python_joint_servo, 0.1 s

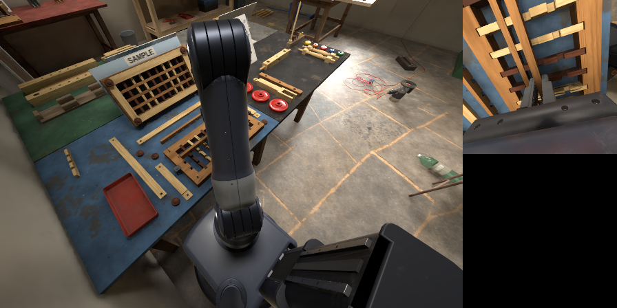R joints 33 34 93 0 53 -124, 418 -235 76, 0 0 -100, -100 -2 0, 11. Torso joints 410. Base. Head -46 56. Camera -10 101 664, 39 -41 -83, -72 -69 0
arm.servo_j([0.580, 0.587, 1.626, -0.002, 0.928, -2.172])
arm.gripper.move(0.011)
torso.move(0.410)
base.move(0.000, 0.000, 0.000)
head.move(-0.809, 0.971)

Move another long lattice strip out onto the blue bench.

arm.servo_j([0.529, 0.636, 1.483, -0.002, 1.023, -2.121])
arm.gripper.move(0.000)
